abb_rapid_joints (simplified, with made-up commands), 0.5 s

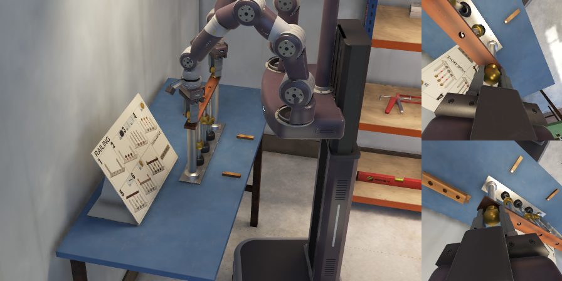R joints 17 0 30 122 0 27 135, 316 -265 265, 0 0 -100, -47 88 0, 34. L joints -17 13 29 101 0 37 -136, 407 85 265, 0 0 -100, -46 89 0, 33. Torso joints 791. Base. Camera 374 2028 1415, -2 -84 -54, -100 1 1
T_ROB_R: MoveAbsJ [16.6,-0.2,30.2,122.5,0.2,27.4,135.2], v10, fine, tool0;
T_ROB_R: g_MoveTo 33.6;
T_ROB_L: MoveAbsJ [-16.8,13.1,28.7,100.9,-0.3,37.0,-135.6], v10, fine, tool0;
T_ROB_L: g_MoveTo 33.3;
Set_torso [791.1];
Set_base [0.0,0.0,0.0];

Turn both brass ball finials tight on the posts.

T_ROB_R: MoveAbsJ [16.7,-0.3,30.1,122.6,0.2,27.5,127.4], v10, fine, tool0;
T_ROB_R: g_MoveTo 45.6;
T_ROB_L: MoveAbsJ [-16.7,13.1,28.8,101.0,-0.3,36.9,-128.2], v10, fine, tool0;
T_ROB_L: g_MoveTo 46.3;
Set_base [-0.1,0.1,0.0];
